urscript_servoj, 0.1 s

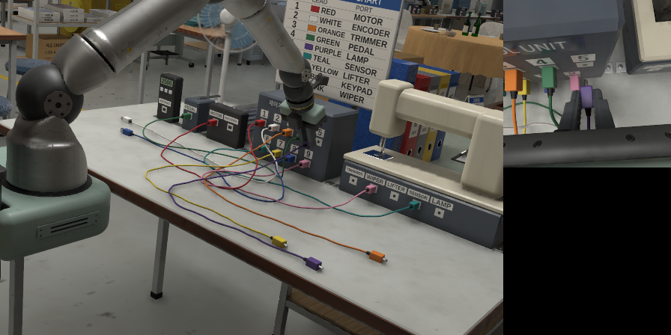R joints 19 46 13 84 -8 21 -6, 743 -109 914, 50 0 -86, 0 -100 0, 15. Torso joints 514. Base. Camera -615 -978 1364, 75 58 -32, 64 -76 14
servoj([0.3248, 0.8044, 0.2192, 1.4596, -0.1353, 0.3738, -0.1012])
rq_move(221)
set_torso([0.514])
set_base([0.000, 0.000, 0.0000])

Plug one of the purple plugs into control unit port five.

servoj([0.3133, 0.8293, 0.2153, 1.4032, -0.1356, 0.4165, -0.0983])
rq_move(255)
